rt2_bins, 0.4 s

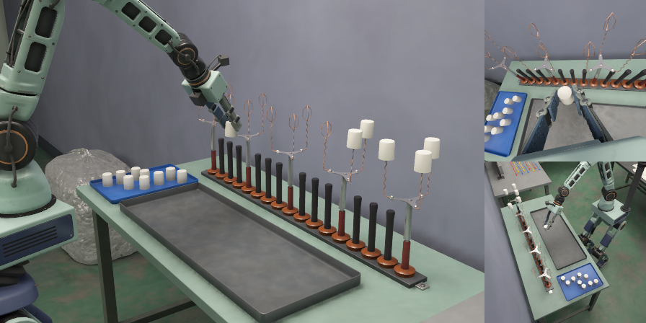R 617 -72 286, 63 5 -78, 7 -100 -1, 32. Base. Camera -505 -1156 696, 70 64 -32, 67 -74 -2

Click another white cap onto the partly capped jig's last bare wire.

0 132 57 161 127 125 90 255 128 128 128
